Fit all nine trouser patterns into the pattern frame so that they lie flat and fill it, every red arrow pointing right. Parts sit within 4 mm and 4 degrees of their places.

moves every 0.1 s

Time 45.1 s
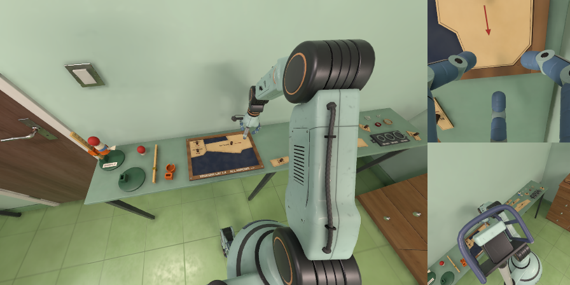C555 R551656381499600500547500588055t500465647i531518647m469518647e547535316

R561500517500513499500
R560500517500512499500
R560501517500512499500
R560500517501512499500
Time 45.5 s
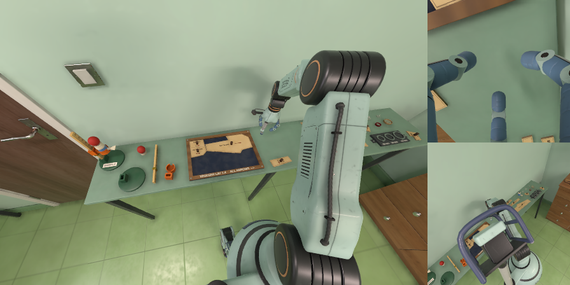C555 R578656388500600500562500578055t500465647i531518647m469518647e560541320

R560500517501512500500
R557500516500512500500
R550501515500510499500
R539500512500508499500
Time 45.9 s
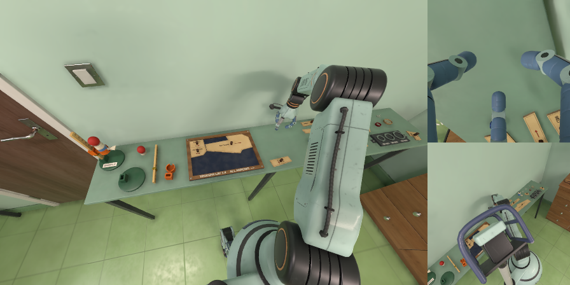C555 R601656394499600500574501567055t500465647i531518647m469518647e572550324

R525500507500505499500
R514500504501503499500
hold
R501500500
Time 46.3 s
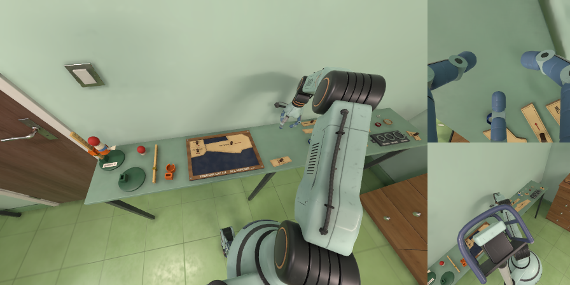C555 R607656396500600500577500564055t500465647i531518647m469518647e576553325

hold
hold
B500499500
B500496500
B500491500
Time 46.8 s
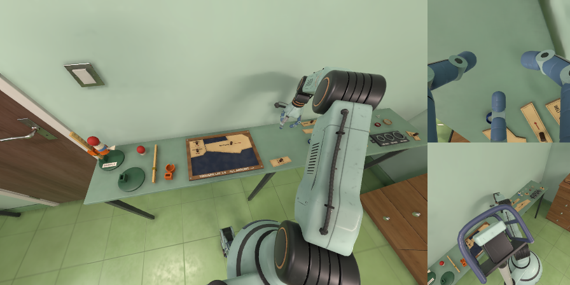C555 R607656396500600500577499564055t500465647i531518647m469518647e576553324

B500486500
B500482500
B500478500
B500474500
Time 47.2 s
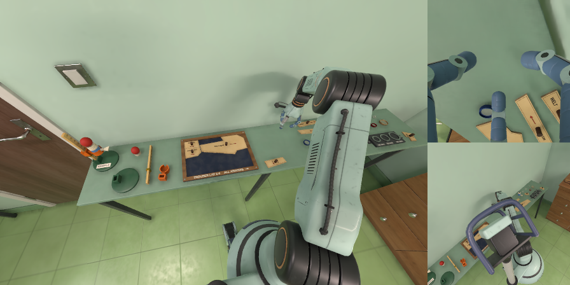C555 R607656396500600500577499564055t500465647i531518647m469518647e576553325

B499471501
B499468501
B500466500
B500464500
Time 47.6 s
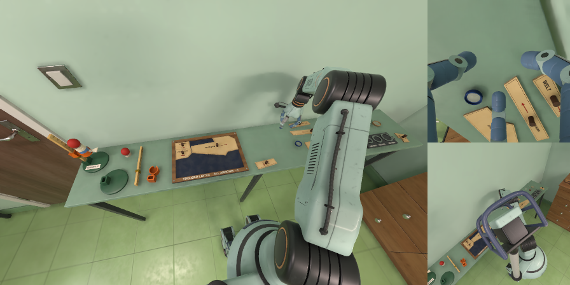C555 R607656396500600500577499564055t500465647i531518647m469518647e576553325

B500463500
B500462500
B500462500
B499464501
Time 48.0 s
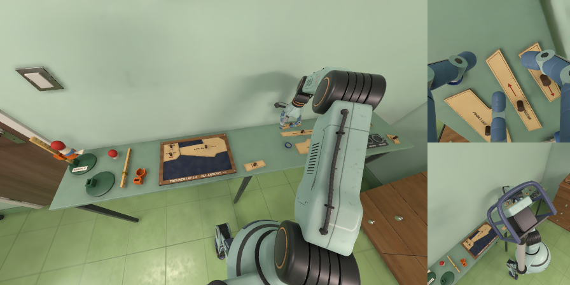C555 R606656396500600500577500564055t500465647i531518647m469518647e574553324

B499465501
B500467500
B500469500
B500472500
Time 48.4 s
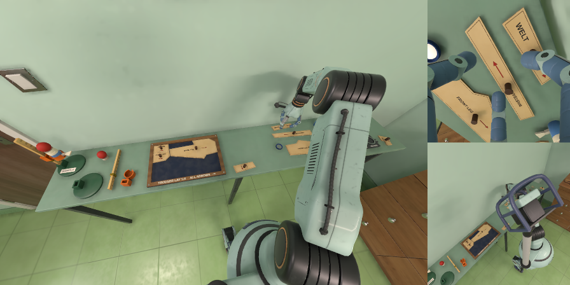C555 R607656396500600500577500564055t500465647i531518647m469518647e576553324

B500476500
B500480500
B500484500
R499500500 B500488500
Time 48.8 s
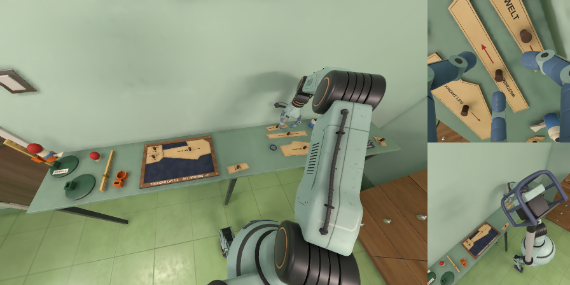C555 R606656396500600500577500564055t500465647i531518647m469518647e575553324

B500493500
hold
hold
hold
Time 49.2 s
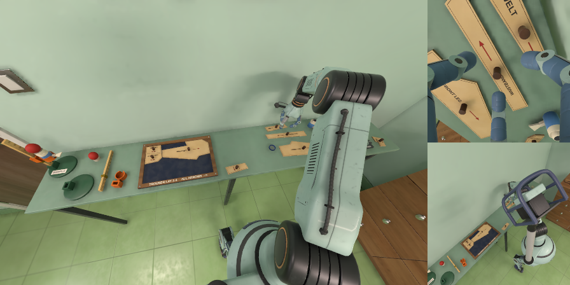C555 R607656396500600500577500564055t500465647i531518647m469518647e576553325

hold
hold
R505502498t500506500i495497500m505497500
R510506495
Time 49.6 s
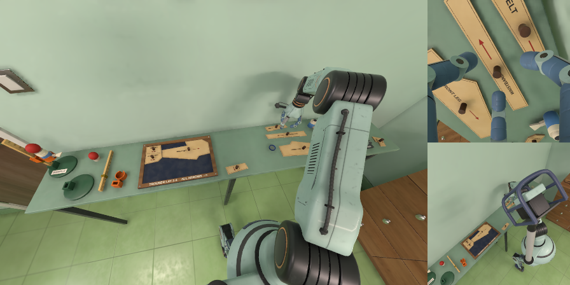C555 R608657395500600500577500564050t500468647i529516647m471517647e576553324

R518511492t500505500i495497500m505497500
R523516491t500504499i495497499m505497499
R519520493t500501500i499499500m502499500
R511523496
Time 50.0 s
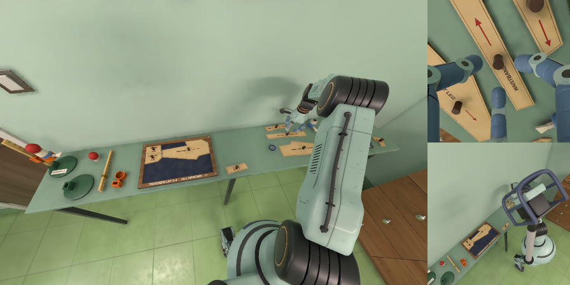C555 R616664392500600500577500564040t500472647i524514647m476514647e581557325

R504522498
R501518499t500501500i499500500m501499500
R500512500t500505498i494497498m506497498
R500508500t500501500i499500500m501500500
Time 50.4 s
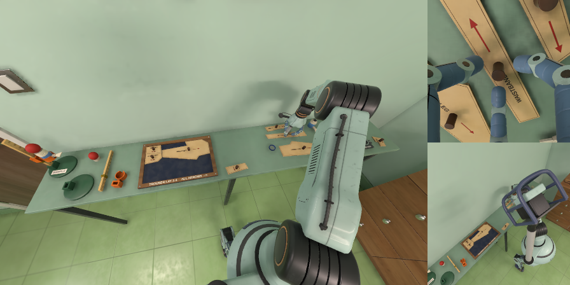C555 R616671391500600500577500564037t500473646i523513646m477513646e583561326

Rt500504499i495498499m504498499
Rt500499501i501501501m499500501
Rt500500501
hold
Rt500505500i496497500m504498500
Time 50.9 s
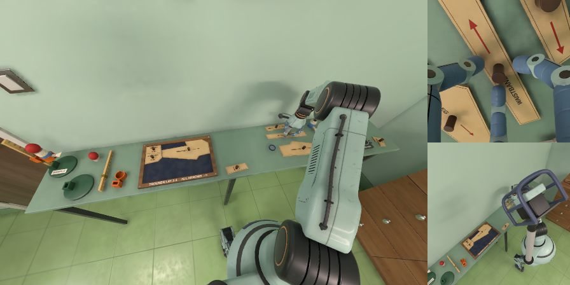C555 R616672391500600500577500564035t500474647i522513647m478512647e583562326

Rt500506500
R500501500t500506500i495497500m505497500
Rt500506500i495497500m505497500
Rt500506500i495497500m505497500
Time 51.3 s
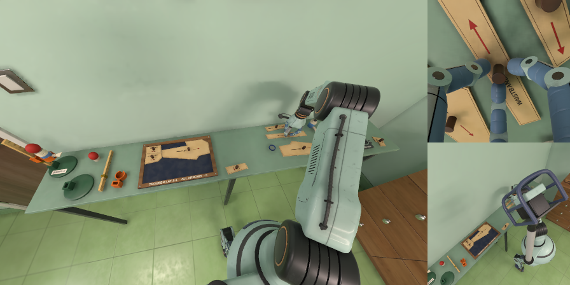C555 R616672391500600500577500564022t500481647i517510647m483510647e583562326

R499500500t500506500i495497500m505497500
Rt500506500i495497500m505497500
Rt500506500i495497500m505497500
Rt500502499i498499499m502499499
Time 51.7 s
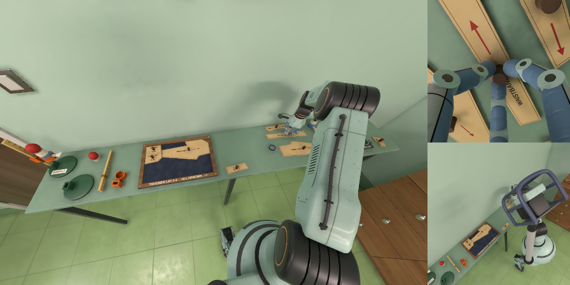C555 R616672391500600500577500564011t500487648i512507648m488507648e583562326

R501501500t500505497i494497496m506496496
Rt500506496i492496495m508496495
R500496500i493496496m507496496
R499490500
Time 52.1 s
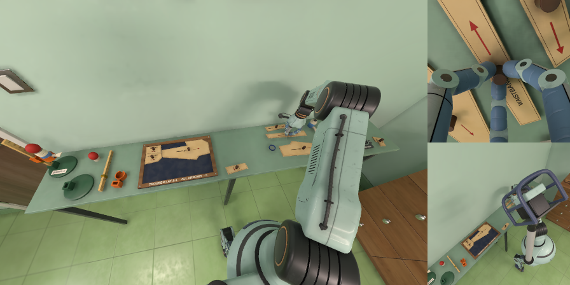C555 R616671391500600500577500564010t500488647i512507647m488507647e582561326

R497480499500498500500
R493472497500496500500t500505498
R483468493500491500500
R471471488500484500500
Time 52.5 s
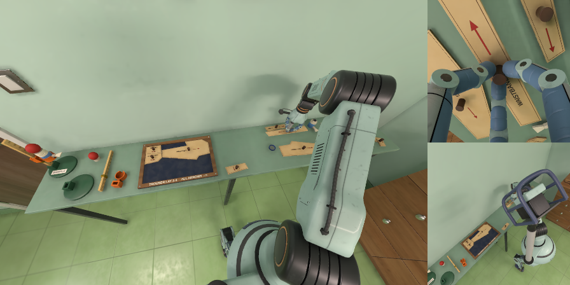C555 R612661390500600501572499569010t500488647i512507647m488507647e579552323

R457478483500478500500
R447486479499473500500
R442494477499470500500
R441498477499469500500
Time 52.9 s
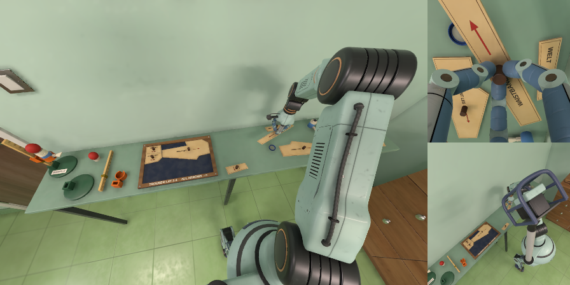C555 R588654380501600501535499594010t500488647i512507647m488507647e567538317

R441500477500468500500
R441500477500468500500
R442500476499469500500
R442500476499470501500
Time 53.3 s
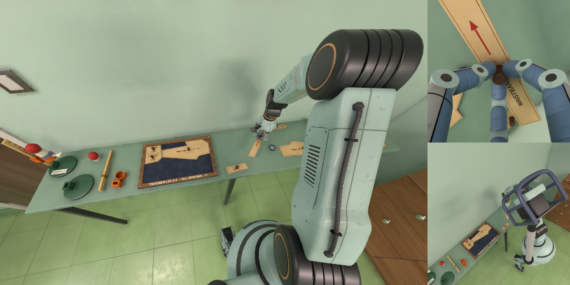C555 R562654371501600501488499599010t500488647i512507647m488507647e555530311

R442500477499470501500
R441500477499469500500
R441500476500469500500
R442500477500469501500
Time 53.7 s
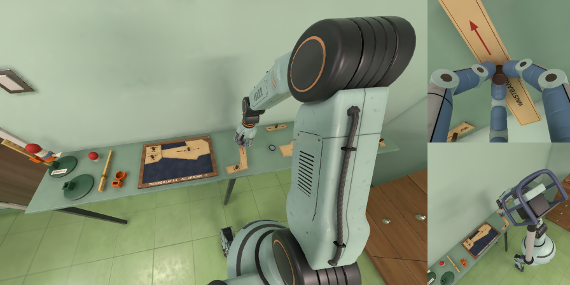C555 R536654361501600501444500583010t500488647i512507647m488507647e543525305

R442500477499469501500
R442500477499469501500
R442500477500470501500
R441500476500469500500
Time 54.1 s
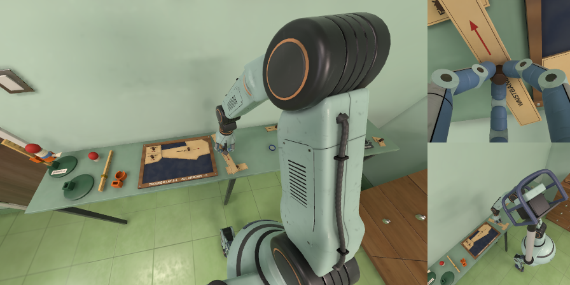C555 R510655351501600501413500549010t500488647i512507647m488507647e532524301

R441500477499469500500
R441500477499469501500
R442500477500469501500
R442500477500469501500
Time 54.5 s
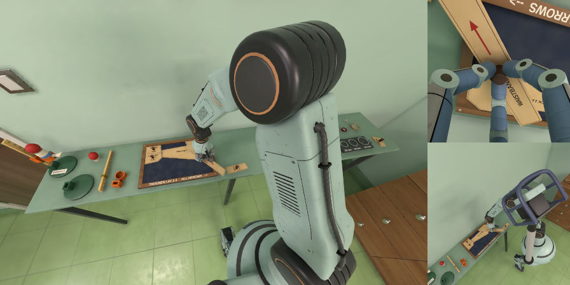C555 R485655341501600501400501504010t500488647i512507647m488507647e520525297

R441500477499469501500
R441500477499469501500
R441502477500469501500
R443505477500470500500
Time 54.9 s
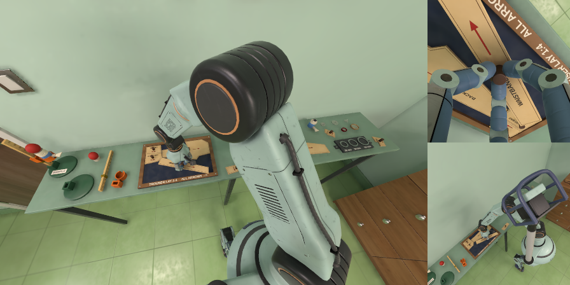C555 R462655332501600500407501463010t500488647i512507647m488507647e507529293

R449511479500473500500
R458517483500478501500
R471522489500485501500
R483523494500491501500
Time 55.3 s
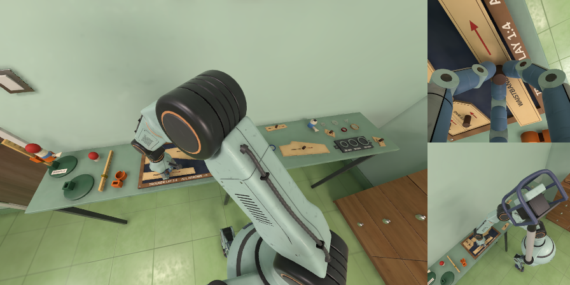C555 R443663325501600501426501433010t500488647i512507647m488507647e495537292

R493517498
R499511500
hold
hold
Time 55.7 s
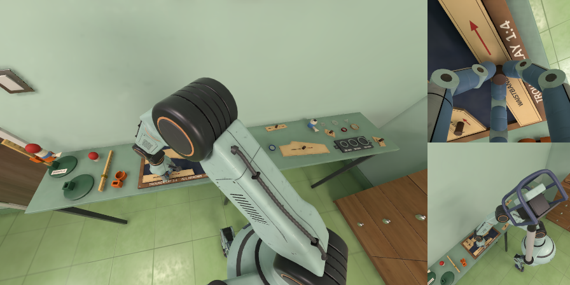C555 R442667325500600501427501432010t500488647i512507647m488507647e492541293

R500500500
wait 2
R499501502
R498503503500500499500
R498505503
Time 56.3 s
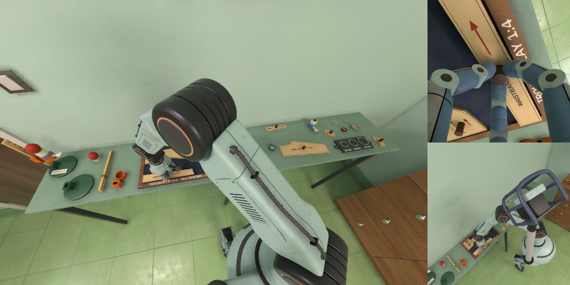C555 R441668325501600501426501432010t500488647i512507647m488507647e492542294

R499506501
R500506500
R500505500
R499504499
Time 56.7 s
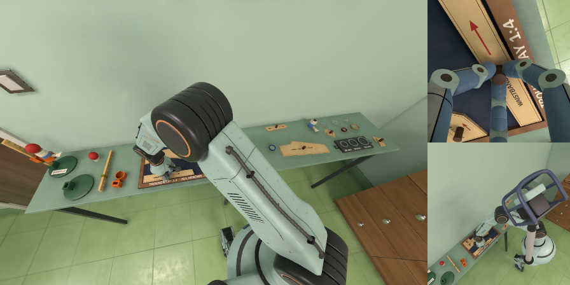C555 R441670326501600501426501432010t500488647i512507647m488507647e490544294

R499503498
R499502498
R500502499
hold
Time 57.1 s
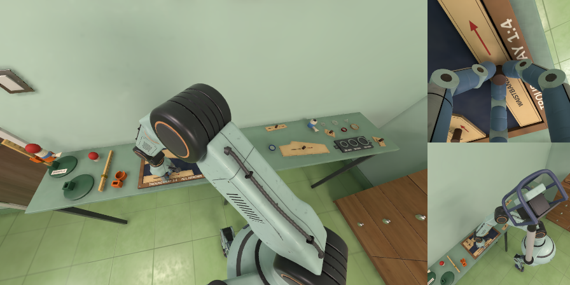C555 R441671325501600501427501432010t500488647i512506646m488507647e490544294

hold
R499501499
R499501498t500504498i495498498m505497498
R499501498t500501499i498499499m502499499
Rt500499500i501501500m499501500
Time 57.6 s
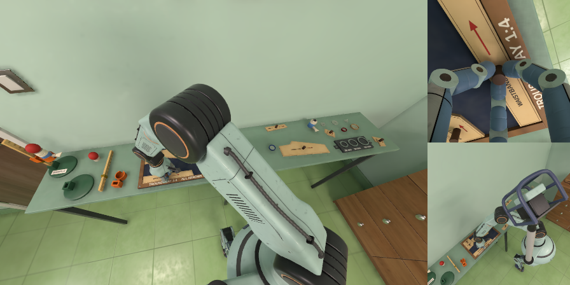C555 R440671325501600501427501432011t500487647i512507646m488507647e490544294

Rt500497500i503502500m497502500
Rt500495500i504503500m496503500
Rt500492500i507504500m494504500
Rt500494500i504503500m496502500
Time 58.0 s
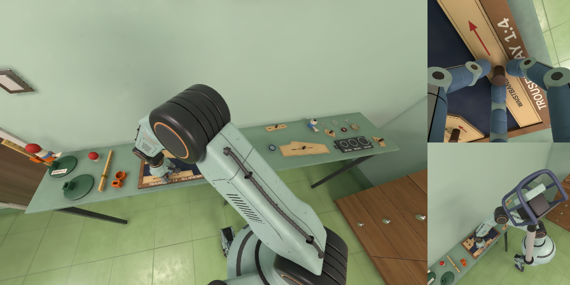C555 R440671325501600501426501432023t500480647i516509646m483510647e490544294

Rt500497500i504502501m498501500
Ri503502501
R500496500i503502501
R501490500500500501500t500495500i509505501m495503500
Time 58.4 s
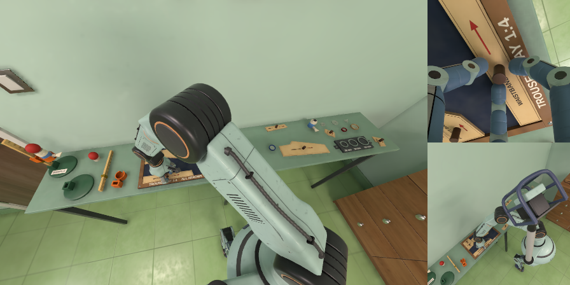C555 R440671325501600501426501432026t500478647i518511646m482510647e490544294

R503481501500501501500t500486500i514508501m488507500
R508473502500503500500i511506500
R520472504500506500500
R534476507499510500500
